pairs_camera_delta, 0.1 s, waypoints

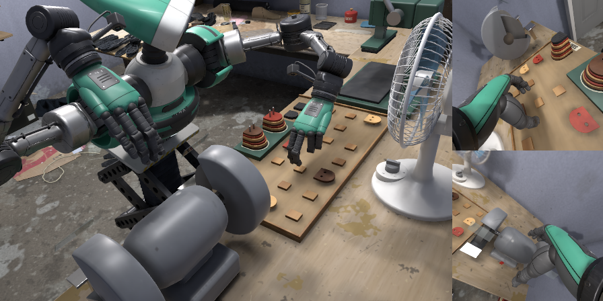R -158 -17 666, 10 82 57, 78 29 -55, 96, tips 15 -12 123, 21 106 124, 4 106 125, -13 107 122, -28 104 102. L 194 4 964, 8 82 57, 62 -48 62, 63, tips 15 -7 124, 24 -85 126, 7 -86 125, -10 -40 65, -22 -39 59. Base. Camera 637, -11 -82 -57

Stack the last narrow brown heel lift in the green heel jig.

R: position x=+0 y=+0 z=+0 rotation rx=-0.1 ry=+0.2 rz=-0.2 | L: position x=+36 y=+27 z=-24 rotation rx=-0.7 ry=-0.1 rz=-0.6 grip=+1 thumb thumb_x=+0 thumb_y=+0 thumb_z=+0 index index_x=+0 index_y=+0 index_z=+0 middle middle_x=+0 middle_y=+0 middle_z=+0 ring ring_x=+0 ring_y=+0 ring_z=+0 little little_x=+0 little_y=+0 little_z=+0 | base forward=+0 left=+0 turn_left=+0.0
